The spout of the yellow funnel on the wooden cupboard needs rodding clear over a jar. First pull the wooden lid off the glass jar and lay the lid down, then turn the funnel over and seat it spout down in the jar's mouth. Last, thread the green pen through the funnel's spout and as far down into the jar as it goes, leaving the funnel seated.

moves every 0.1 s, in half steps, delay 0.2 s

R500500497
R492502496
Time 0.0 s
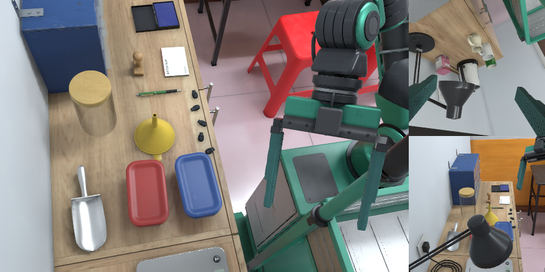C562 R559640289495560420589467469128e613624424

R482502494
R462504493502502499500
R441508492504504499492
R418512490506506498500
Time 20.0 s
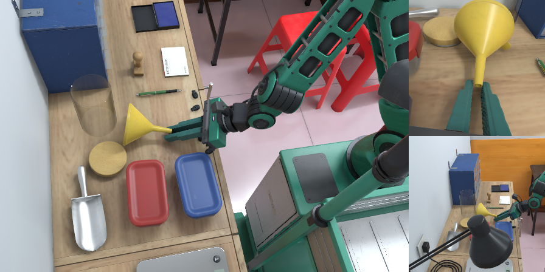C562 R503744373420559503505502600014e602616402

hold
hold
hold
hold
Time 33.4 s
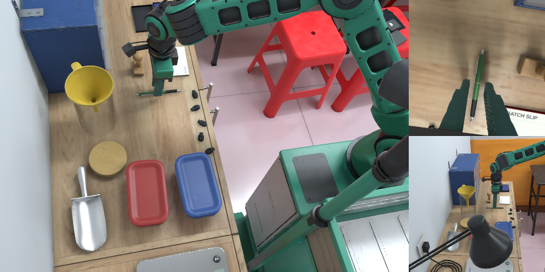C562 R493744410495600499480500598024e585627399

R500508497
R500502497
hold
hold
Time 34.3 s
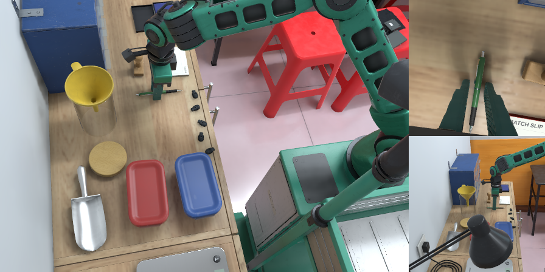C562 R493748410495600499480500598024e584628400

hold
R500496497
R502490496
R502482493500504500500
R502478490500512500500
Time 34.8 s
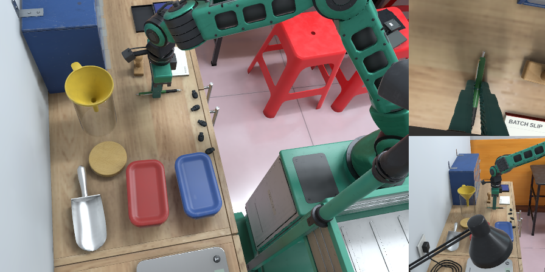C562 R493748410495600499480500598011e584628400

R506482485500520500500
R509488479500528497500
R509492477500532497500
R508496472499536498500e494514518
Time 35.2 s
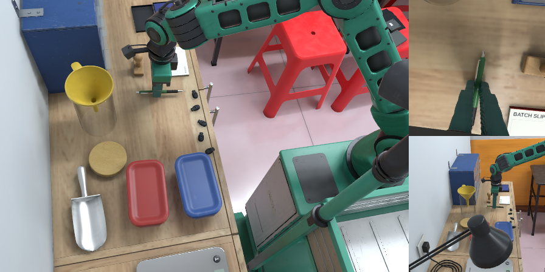C562 R494744408494600500490500600011e585627399

R511498473499538498500e497514521
R511500473499540498500e494514518
R509498471502538499500e496512514
R509498474502538499500
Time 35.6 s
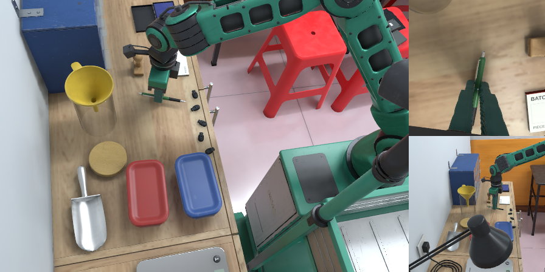C562 R495744402496600500518501598011e586627400

R511498473499538498500
R511498473499538498500
R509498474500538500500
R509498474502538499500
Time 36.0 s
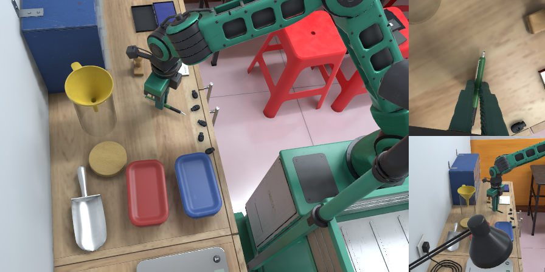C562 R497744397497600501544500590011e586627400

R511498473500538500500
R511498473500538500500
R511498473500538500500
R511500473502538499500
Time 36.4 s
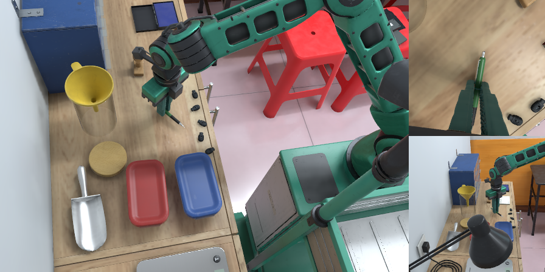C562 R499743392498600502568500574011e585627400

R508498472502538499500
R509498474500538500500
R509498474500538500500
R511498473500540500500
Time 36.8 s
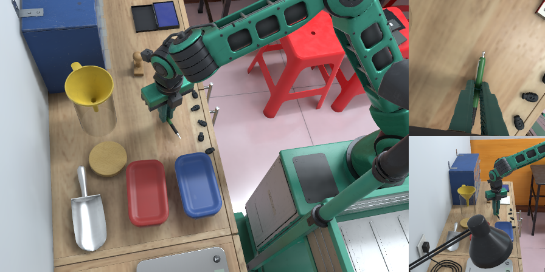C562 R501743386499600504586499552011e585627399

R509498471500538500500
R509500474503538500500e490518516
R509500474503538500500
R511500473502538499500
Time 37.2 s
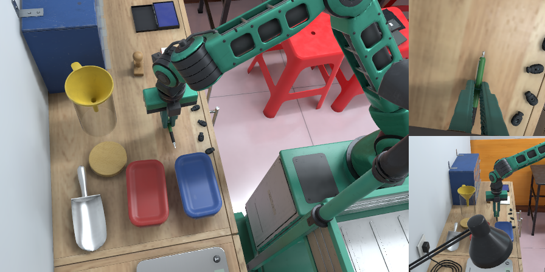C562 R503743381500600504597499525011e584628399

R509502477500532500500
R507508481500526500500
R505514488501518502500
R504518492501510502500
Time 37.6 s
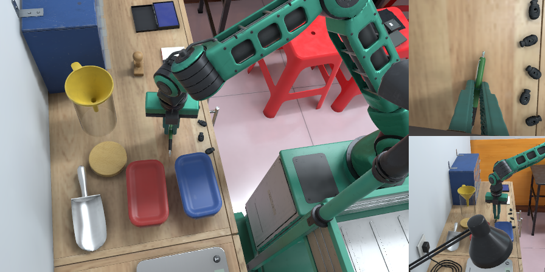C562 R505744376501600505600499500011e582630399

R500516494500504500500
R500510497
R500506497500500500513
hold
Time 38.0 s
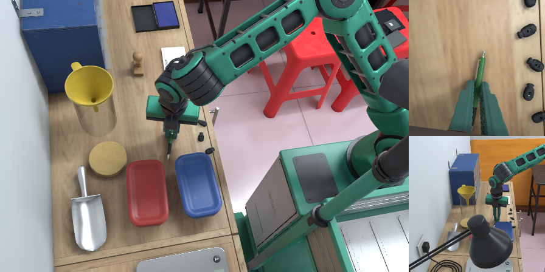C562 R505747375501600505600500493011e581632400

hold
hold
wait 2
R500494500
R500488500497500500500
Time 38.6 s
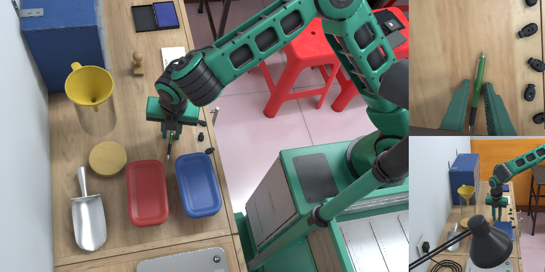C562 R505748375501600505600500493024e580632400

R501484502492500499500
R501484504486500502500
R502486506476500502500
R502490509469500503500
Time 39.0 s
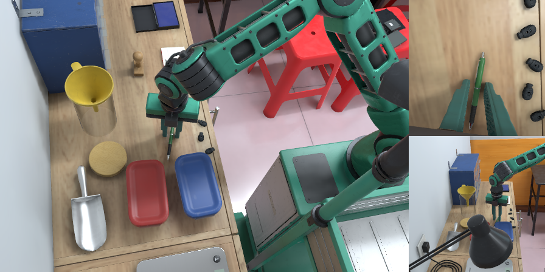C562 R506746375501600501600499493024e582631402

R502492512466502503500
R502494509463502503500
R502494509463500503500
R502496512463500503500
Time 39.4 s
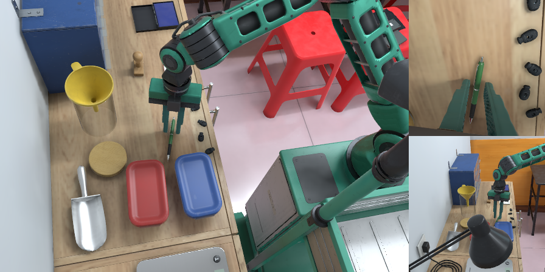C562 R506744377498598480600500492024e589634415

R501494510463500503500
R502496514461502504500e531580589
R502494512461500504500e530586585
R503496513463500503500
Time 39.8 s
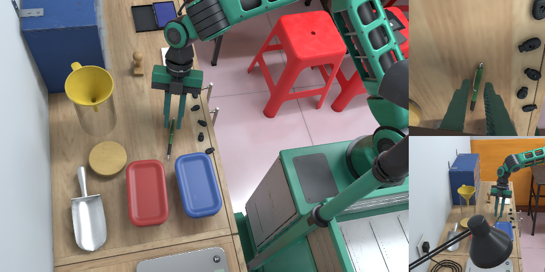C562 R506743380497589454600500492024e596643431

R503496510464500501500
R502498512467502502500
R502504509473502502500
R501508502481500503500
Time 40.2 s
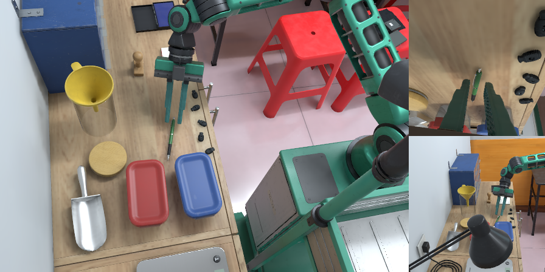C562 R507742383495574433600500492024e602658446

R500514497488500502500
R500514494494500500500
R502512496
R502508496
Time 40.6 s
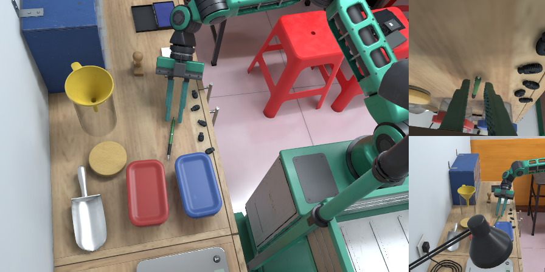C562 R506744384493565424600500491024e605669452

hold
R500500497
hold
hold
R500500497500500500476
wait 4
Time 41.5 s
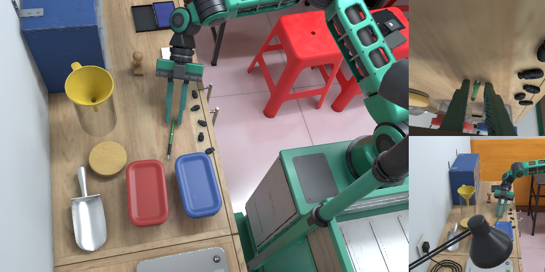C562 R507746384494564424600500491023e605671453

hold
R502496496
R502488496
R499476498503498503500
R494462500504498507500
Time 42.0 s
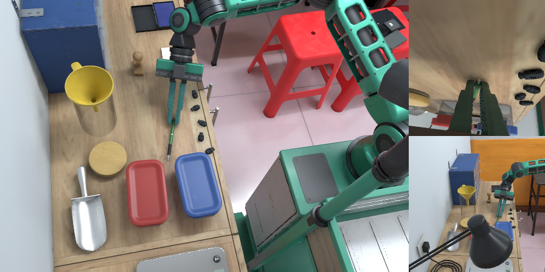C562 R507746384493564424600500491011e605671453

R488448502508496512500
R483442504511494519500
R479438502515492524500
R474438504518490527500
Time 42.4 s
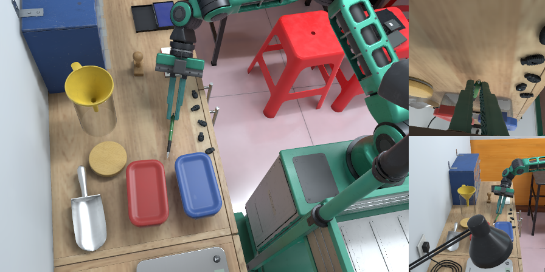C562 R505739384492566426600505493011e606665451

R471438503520488530500
R471440503520488530500
R473442502520488527500
R472442500523488527500
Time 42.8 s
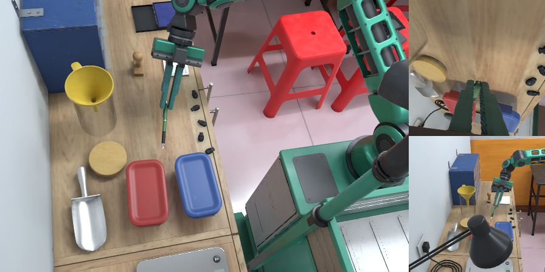C562 R500726386483573434597524502011e608652445

R470444499523488527500
R471442496523486527500
R471444496524486525500e500464469
R469442495525486523500e497466466
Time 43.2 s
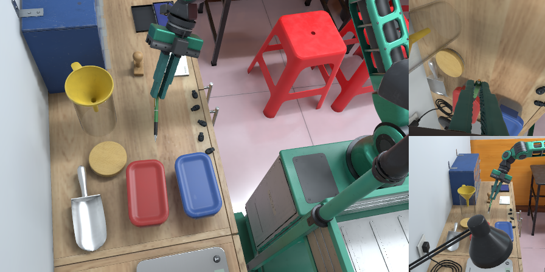C562 R494714386474578444589542517011e610639438

R471444496527486522500
R472440495527486522500
R471440493527486522500
R469438495528486521500
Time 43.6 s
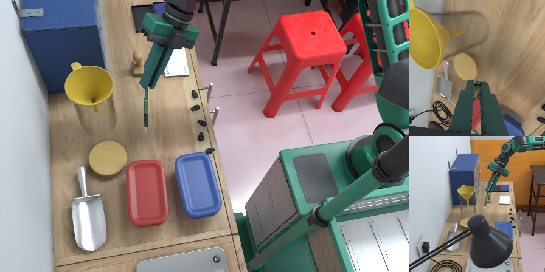C562 R487702386465582455578552535011e610629428

R469436492530484519500
R471436493528484518500
R469438495530486517500
R469440495530486517500
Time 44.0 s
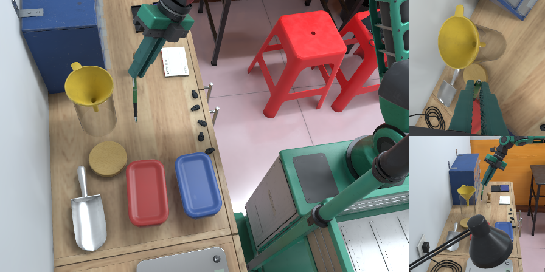C562 R481689385457584468565554554011e611619415

R469444492531486515500
R468448496533484514500
R468454493533484514500
R466460494532486513500
